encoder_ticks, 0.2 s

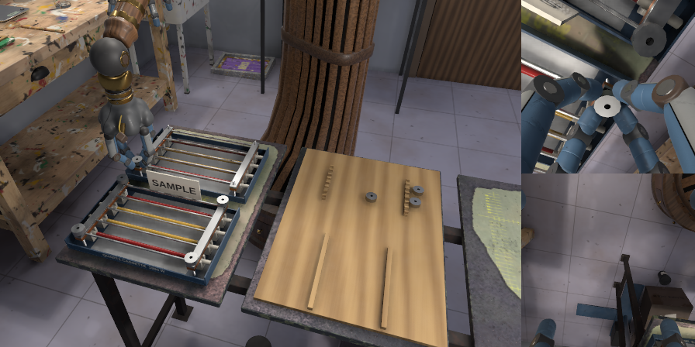R joints 84 65 -101 133 64 -100 -41, 462 -353 236, 0 0 -100, 0 100 0, 195, tips 0 -110 179, 109 0 179, 0 109 179, -109 0 179. L joints -36 79 119 67 -90 -60 163, 777 175 69, 0 0 -100, 96 29 0, 23, tips 0 20 180, 22 0 180, 0 -22 180, -21 0 180. Torso joints 489. Camera 1049 1027 730, -48 -59 -65, -77 63 -1
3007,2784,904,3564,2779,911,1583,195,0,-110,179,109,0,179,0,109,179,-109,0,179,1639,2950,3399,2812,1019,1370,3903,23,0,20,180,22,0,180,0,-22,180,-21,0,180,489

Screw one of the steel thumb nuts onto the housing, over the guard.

3007,2784,904,3564,2780,911,1583,195,0,-110,179,109,0,179,0,109,179,-109,0,179,1639,2949,3398,2812,1019,1370,3891,6,0,7,172,4,0,170,0,-3,170,-3,0,169,488
